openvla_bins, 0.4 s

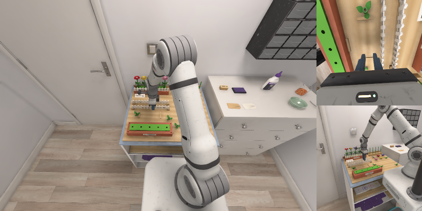R -37 11 867, 0 63 78, 1 -78 63, 22. Base. Head 2 51. Camera 793, 0 -63 -78

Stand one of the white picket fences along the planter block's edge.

126 108 163 128 128 128 52 128 128 128 128 128
